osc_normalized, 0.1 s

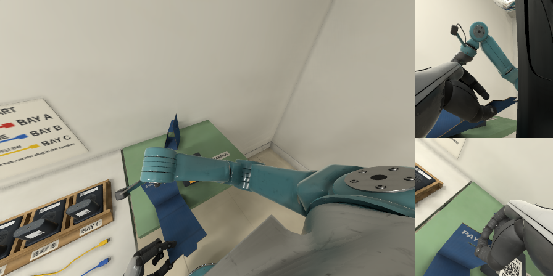R 436 -31 160, 1 10 -100, 100 -10 0, 0, tips 17 39 107, 22 43 97, 6 45 63. L 234 -2 120, 1 -96 -27, -65 20 -73, 7, tips 15 -30 125, 15 -62 126, 6 -44 74. Base. Camera 129 -45 592, 62 -40 -68, -54 -84 0

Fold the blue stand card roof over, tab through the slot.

[0.000, 0.000, 0.000, 0.000, 0.000, 0.000, 1.00, 0.000, 0.000, 0.000, 0.000, 0.000, 0.000, 0.000, 0.000, 0.000, 0.027, 0.012, 0.057, -0.099, 0.021, 0.006, 0.99, -0.001, -0.015, 0.000, 0.000, 0.009, 0.000, 0.000, 0.000, 0.000, 0.000, 0.000, 0.000]
